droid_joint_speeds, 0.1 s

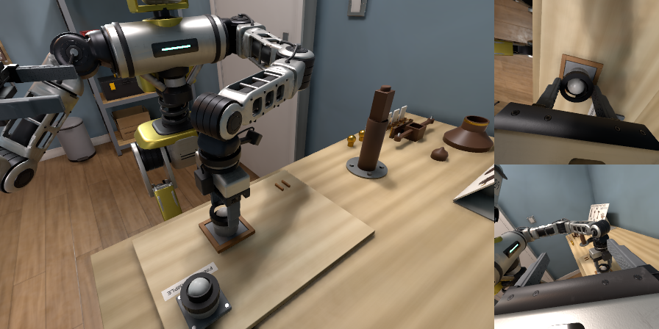R joints 18 44 24 113 -51 87 -32, 361 -247 1151, 18 98 -7, 98 -19 -12, 110. L joints 81 -2 -86 64 -94 93 159, 457 -64 891, -11 0 -99, 99 5 -11, 58. Torso joints 392. Base. Camera 812 -201 1244, -73 40 -55, 51 86 -5

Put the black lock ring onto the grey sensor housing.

[0.00, 0.00, 0.00, 0.00, 0.00, 0.00, 0.00, 0.00, 0.01, 0.12, -0.07, 0.33, -0.20, -0.16, 0.21, 0.53, 0.000, 0.000, 0.000, 0.00]
